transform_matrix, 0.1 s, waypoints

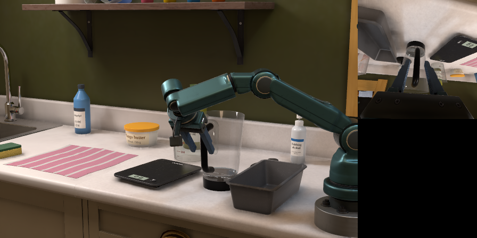R 374 -1 1042, 6 -69 -72, 100 8 0, 39. Camera -284 1220 1391, 50 -84 -19, -86 -51 -1
matrix: -0.061 0.997 0.055 0.374 0.718 0.082 -0.692 -0.001 -0.694 -0.003 -0.720 1.042; gripper: 0.039

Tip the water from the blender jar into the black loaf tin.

matrix: -0.020 1.000 0.016 0.375 0.720 0.025 -0.694 -0.033 -0.694 -0.003 -0.720 1.009; gripper: 0.036
